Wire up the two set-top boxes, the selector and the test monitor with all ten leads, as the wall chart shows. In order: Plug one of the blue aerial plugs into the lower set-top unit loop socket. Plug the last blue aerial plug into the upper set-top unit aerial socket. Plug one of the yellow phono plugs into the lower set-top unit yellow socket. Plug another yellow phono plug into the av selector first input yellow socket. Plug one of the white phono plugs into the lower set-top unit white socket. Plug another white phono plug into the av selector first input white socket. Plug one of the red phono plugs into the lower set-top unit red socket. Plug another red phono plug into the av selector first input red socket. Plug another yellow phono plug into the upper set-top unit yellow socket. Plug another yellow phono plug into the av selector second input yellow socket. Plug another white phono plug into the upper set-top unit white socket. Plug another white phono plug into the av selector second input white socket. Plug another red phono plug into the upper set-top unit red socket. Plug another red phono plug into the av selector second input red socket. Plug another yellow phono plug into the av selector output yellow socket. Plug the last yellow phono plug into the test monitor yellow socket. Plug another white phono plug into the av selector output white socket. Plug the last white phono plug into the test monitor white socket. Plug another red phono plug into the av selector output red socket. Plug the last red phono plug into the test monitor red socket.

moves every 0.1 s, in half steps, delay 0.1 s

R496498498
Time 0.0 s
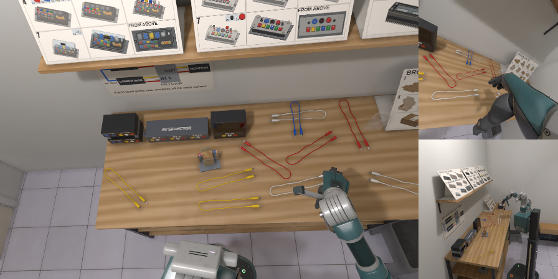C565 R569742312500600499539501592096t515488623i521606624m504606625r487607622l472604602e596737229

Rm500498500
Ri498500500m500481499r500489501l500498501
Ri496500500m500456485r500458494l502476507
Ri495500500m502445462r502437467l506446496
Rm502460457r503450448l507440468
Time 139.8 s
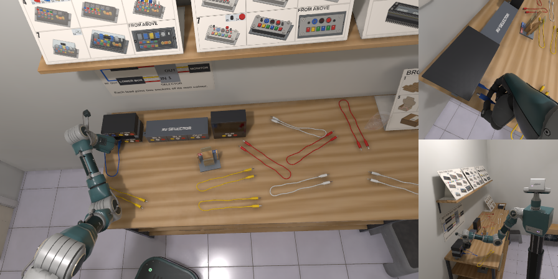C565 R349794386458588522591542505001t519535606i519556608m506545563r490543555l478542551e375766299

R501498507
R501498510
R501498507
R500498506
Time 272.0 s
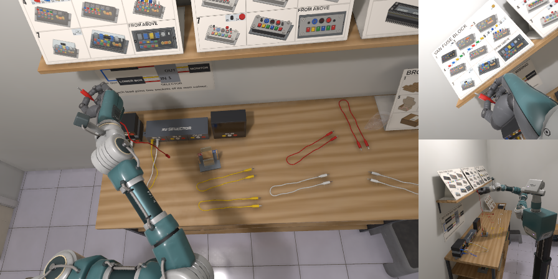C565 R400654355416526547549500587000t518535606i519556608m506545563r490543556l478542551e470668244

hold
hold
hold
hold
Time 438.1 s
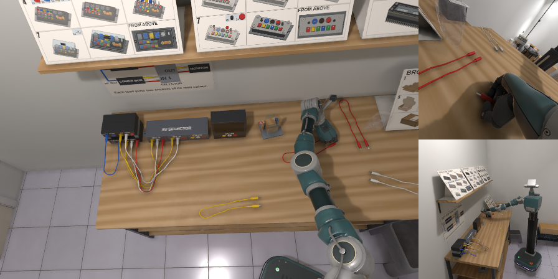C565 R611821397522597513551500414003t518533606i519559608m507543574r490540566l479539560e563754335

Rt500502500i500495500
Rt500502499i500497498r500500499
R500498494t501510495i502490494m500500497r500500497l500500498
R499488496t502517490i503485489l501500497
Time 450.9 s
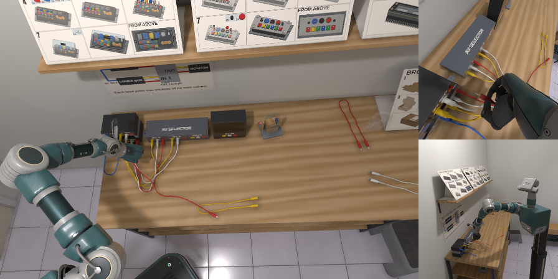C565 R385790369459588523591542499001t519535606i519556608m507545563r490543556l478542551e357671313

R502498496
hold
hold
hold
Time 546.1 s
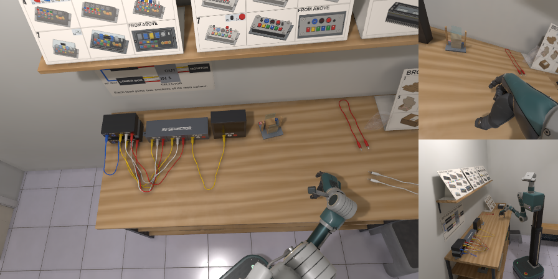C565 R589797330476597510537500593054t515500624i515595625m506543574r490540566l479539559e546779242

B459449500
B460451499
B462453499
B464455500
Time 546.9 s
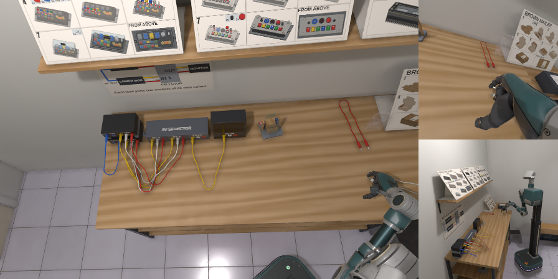C565 R638797329476597510538500593054t515500624i515595625m506543574r490540566l479539559e594779241

B478472500
B481476500
B484481500
B488485500
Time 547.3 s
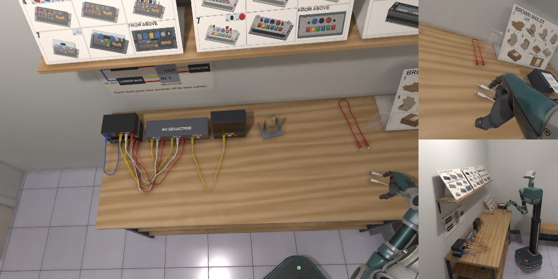C565 R652797329476597510538500593054t515500624i515595625m506543574r490540566l479539559e608779241

B492490500
B495494500
hold
hold
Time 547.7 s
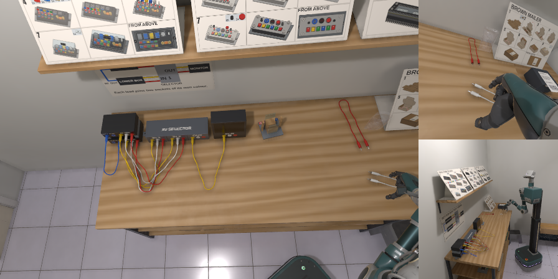C565 R655797329476597510538500593054t515500624i515595625m506543574r490540566l479539559e611779240

hold
hold
hold
hold
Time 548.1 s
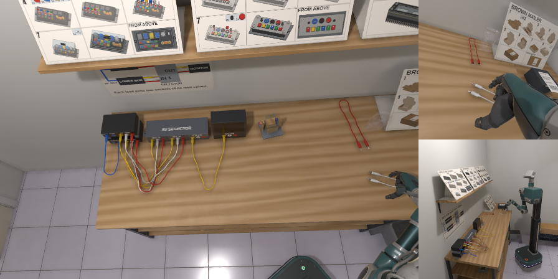C565 R655797329476597510538500593054t515500624i515595625m506543574r490540566l479539559e611779241

hold
hold
R504514499e516498488
R510530499e531496475
R511532498e531496475
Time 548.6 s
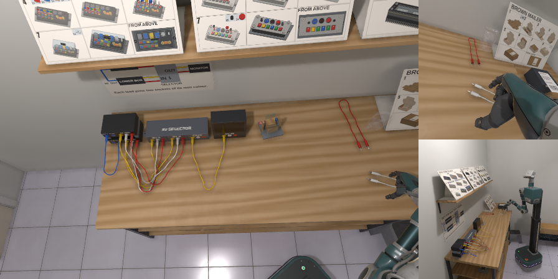C565 R656799329476597510538500593054t515500624i515595625m506543574r490540566l479539559e614778238

R509524498e522498483
R503512497e513498491
hold
hold
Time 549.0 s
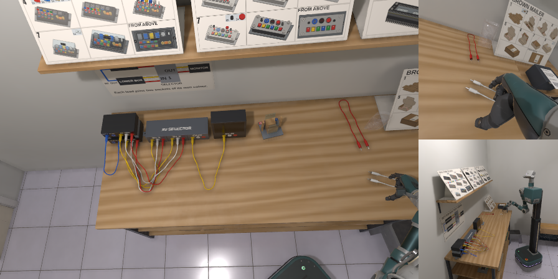C565 R658803329476597510537500593054t515500624i515595625m506543574r490540566l479539559e617778235

hold
R487508506491498502500e519500507
R475516514484496506500e539500511
R469524520481496506500e546498515
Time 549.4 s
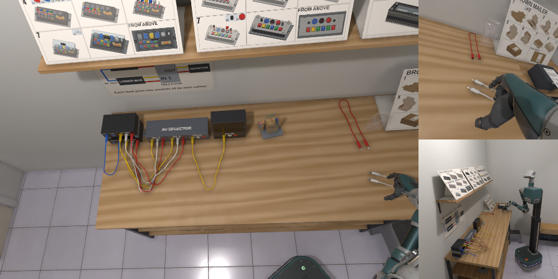C565 R655805330474596504536506593054t515500624i515595625m506543574r490540566l479539559e621778236

R468530518481496506500e542496516
R477530510487496504500e525498513
R488526505e510500508
R498514507
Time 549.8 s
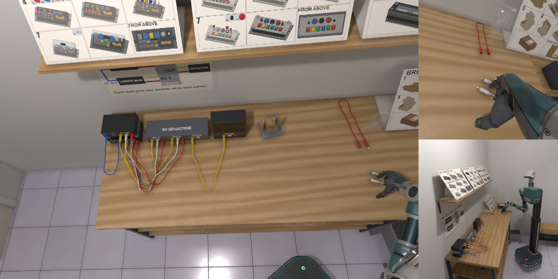C565 R650811333471595495534516593054t515500624i515595625m506543574r490540566l479539559e626777238

R504504513500500500500
R507500523
R508500527
R509500525
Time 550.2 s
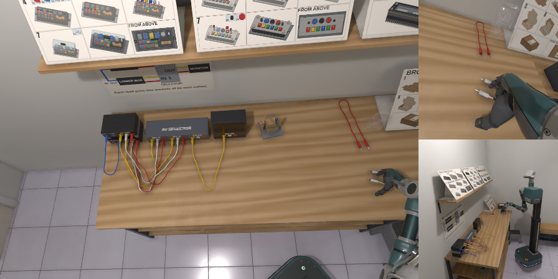C565 R652812338470595494534516593054t515500624i515594625m506543574r490540566l479539559e628777243

R506498519t500502500i500497500
R504498510501500499500t500505498i500491493
R499502501503500497500t500510492i500488487
R497506497506500497500t500512484i501488483
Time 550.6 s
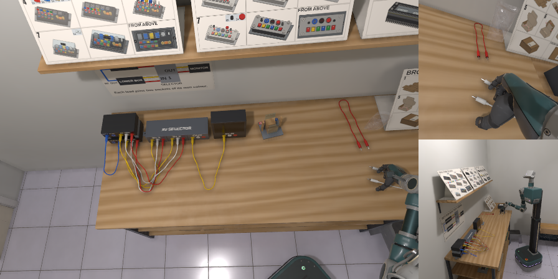C565 R653812340471596495534515593043t515506622i515584619m506543574r490540566l479539559e629778245

R496506496509500498500t500510485i501490489
R497506497509500498500t501510490i501490495
R497504497509502498500t501511496i501490499
R497506497509502498500t502510499i501495500
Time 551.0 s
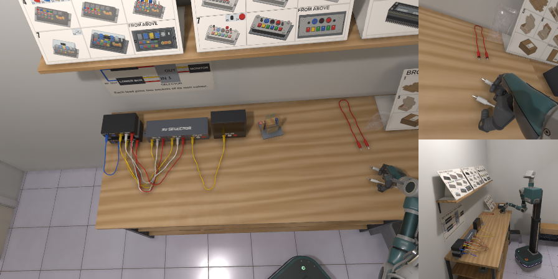C565 R653814340473596501534509594022t516520607i517570608m506543574r490540566l479539559e627778242

R497506497507500496500t501508499i501495500
R497504497507500496500t500500499i501496499m500500499
R497504497509500498500t499495500i500498500m500500501
R497504497507500499500t500499500m500500501
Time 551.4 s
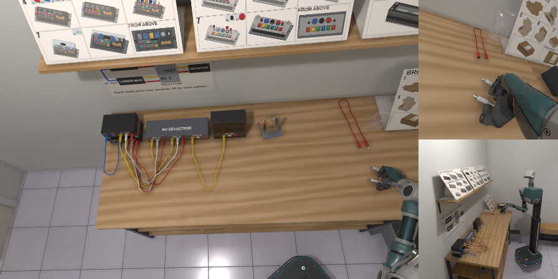C565 R652815340475597506534503594015t517524606i518565607m506543574r490540566l479539559e625778239

R499504499506500497500t501503500e511496488
R499504499e521494487
R500504497t500504499i501495499m500500499e522496491
R499506499t501510496i502489495m500500497r500500497l500500498e511498498
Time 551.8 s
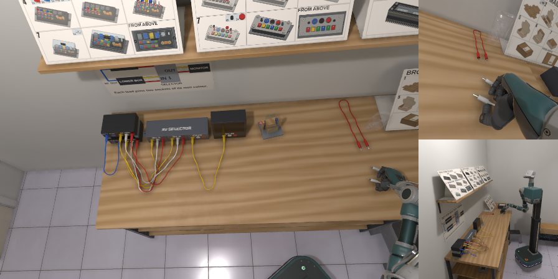C565 R652816340476597509534500594012t518527606i518565608m506543575r490540566l479539559e627777236

R499506499t500502500i500499500m500500499r500501500l501500500
R497506500t500498502i499505502m500500501r500500501l500500501
R497506500
R499506499t500498501
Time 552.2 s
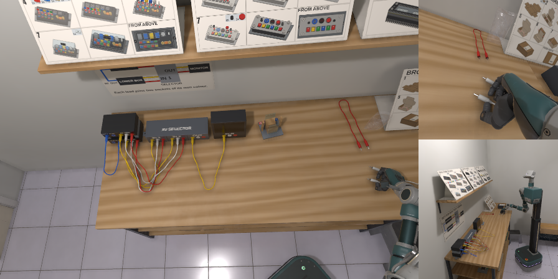C565 R652817340476597509534500594010t518529607i518565608m506543574r490540566l478539560e627777236

R499504499
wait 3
R499500499
R496504498
R496508498
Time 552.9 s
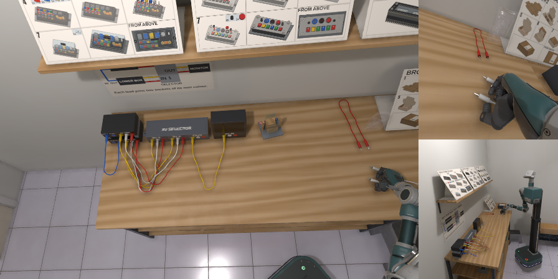C565 R652818340476597509534500594011t518529607i518566608m506543574r490540566l478539560e627777236

R497508500
R497508500
R499498499
hold
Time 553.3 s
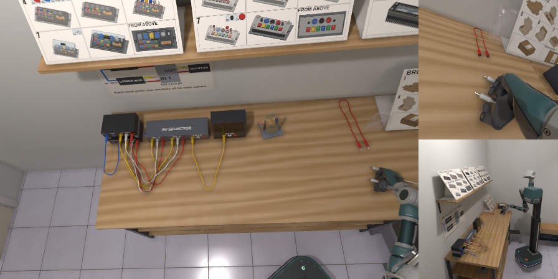C565 R652819340476597509534500594011t518529606i518565607m506543574r490540566l478539560e627777236

hold
R497500500
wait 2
Rt500503500i500497500
R499502499t500505500i501495500
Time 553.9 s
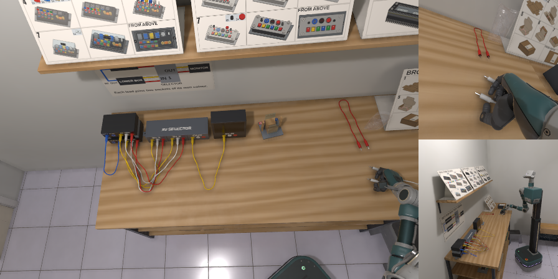C565 R652819340476597509534500594011t518529606i517566608m506543574r490540566l478539560e627777236

Ri501495500
R499502499500498500500i501495500
Ri500495500
R499500499500500500500t500501500i500495500
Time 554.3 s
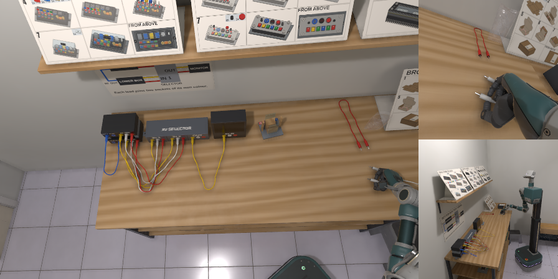C565 R652819340476597509534500594003t518534606i519560608m506543574r490540566l478539560e627777236

Rt500502500i499500500
Rt500506496i501494496m500500499r500500499l501500499
Rt502514492i503487492m500500497r500500497l501500497
R499492499t502516490i504484489
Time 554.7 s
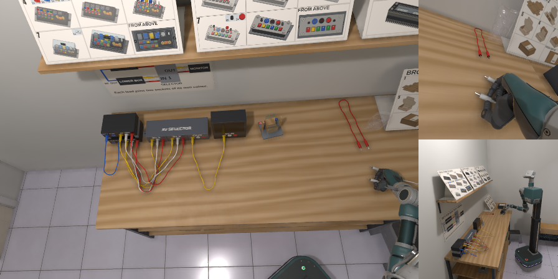C565 R652819340476597509534500594000t518535606i519557607m506543574r490540565l479539559e627777236

R499478499t501510494i502489493m500500497r500500497l501500497
R499460499t501507497i502491496m500500497r500500497l501501497
R500442500501500501500t500504499i501494498m500500497
R500426500503500506500m500500497r500500497l500500498
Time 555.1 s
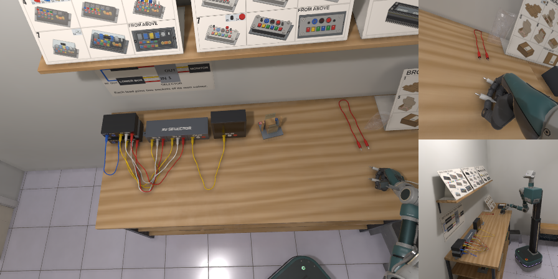C565 R652814340476597509534500594000t518535605i520556607m507543570r490540561l479540555e628777236

R501416499504500510500i500495498m500500497r500501497l500500498
R501416499504500513500m500500497l500500498
R500422500502500511500t501506497i501494497m500500497r500501498l500501498
R500440500502500509500t501507496i501492495m500500497r500501498
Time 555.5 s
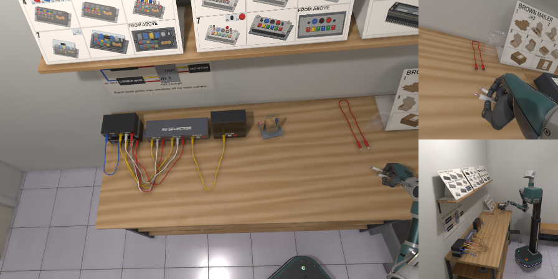C565 R652797340469594511534500594000t517535606i519557608m507544566r490541558l479540553e633776238

R499458499503500506500t501504498i500495497m500501498l500501499
R499480499r500501499l500501499
Rm500501499r499501499
Rr499501499
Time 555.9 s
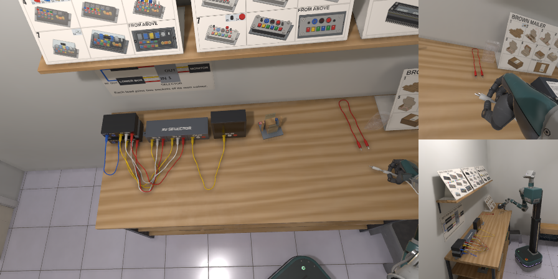C565 R652789340466593512534500594001t518535606i519556607m507544563r490542557l478541551e635776239

hold
R499498499
B503504500
B508510500
B515519500
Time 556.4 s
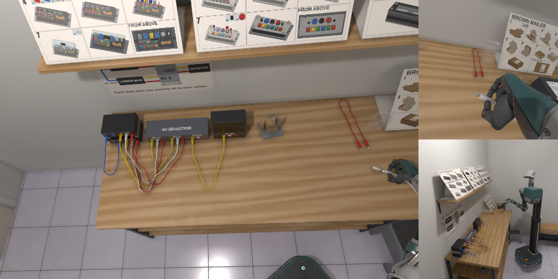C565 R651789340465593512534500594001t518535606i519556607m507545563r490542556l478542551e633776239

B521526500
B526533500
B530539500
B535544499
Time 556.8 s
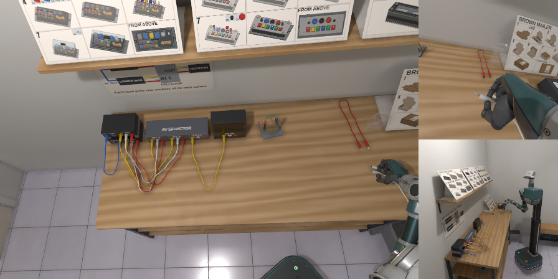C565 R636789340466593513534500594001t518535606i519556607m507545563r490542556l478542551e616776239

B538549499
B541552500
B542554500
B544555500
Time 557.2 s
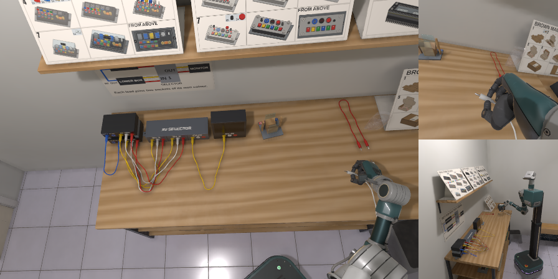C565 R609789340466593513534500594001t518535606i519556607m507545563r490542556l478542551e589776239

B544555500
B543554500
B541552499
B539550499
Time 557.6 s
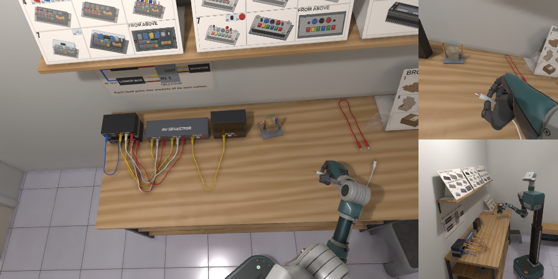C565 R579789341466593513534500594001t518535606i519556607m507545563r490542556l478542551e559776240

B535546500
B531540500
B527534500
B522528500
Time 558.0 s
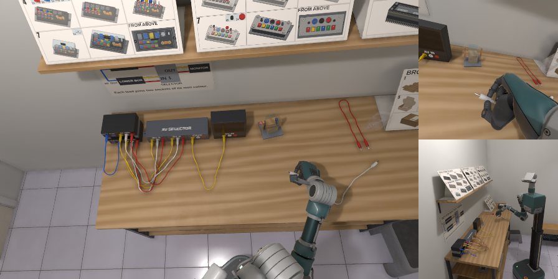C565 R556789341466593513534500594001t518535606i519556607m507545563r490542556l478542551e537776240

B517521500
B511513500
hold
hold
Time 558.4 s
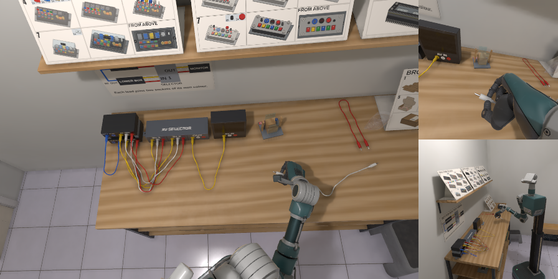C565 R545789342466593513534500594001t518535606i519556607m507545563r490542556l478542551e529776241

hold
hold
hold
hold
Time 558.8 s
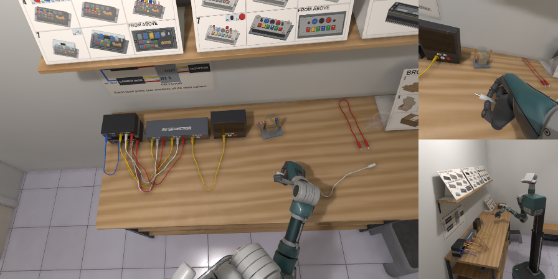C565 R547789341466593513534500594001t518535606i519556607m507545563r490542556l478542551e529776240

hold
hold
hold
R473502497497510500500
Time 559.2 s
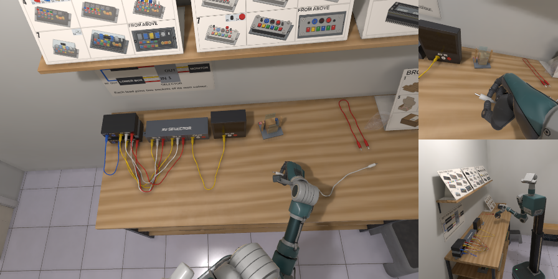C565 R546789341466593513534500594001t518535606i519556607m507545563r490542556l478542551e529776240

R442508498492522500500
R407514498484534501500t501505498i501495497r500501500e420516507
R385516498482544500500e435510502
R374518497481550503500t501506497i501494496e462504499
